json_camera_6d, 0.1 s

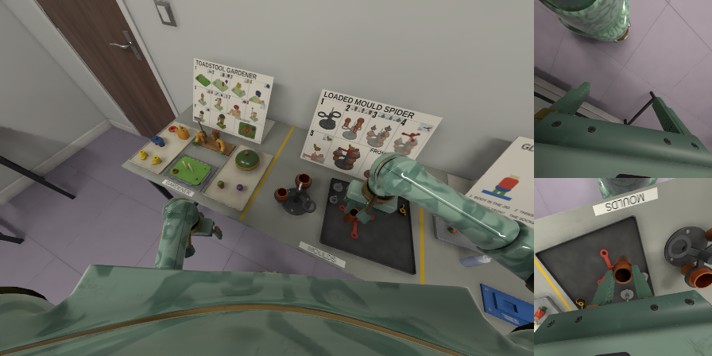R 269 105 547, 0 55 84, -91 -35 23, 31. L -231 208 648, 0 55 83, -100 -4 3, 110. Base. Camera 660, 0 -55 -83
{"right": {"position": [0.269, 0.105, 0.547], "rotation": [-0.425, 0.758, -0.495, -0.905, -0.354, 0.235], "gripper": 0.031}, "left": {"position": [-0.231, 0.208, 0.648], "rotation": [-0.053, 0.833, -0.551, -0.999, -0.045, 0.028], "gripper": 0.110}, "base": [0.000, 0.000, 0.000]}

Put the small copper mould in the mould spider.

{"right": {"position": [0.220, 0.080, 0.549], "rotation": [-0.424, 0.758, -0.495, -0.905, -0.356, 0.231], "gripper": 0.000}, "left": {"position": [-0.231, 0.208, 0.648], "rotation": [-0.053, 0.833, -0.550, -0.999, -0.044, 0.029], "gripper": 0.110}, "base": [0.000, 0.000, 0.000]}
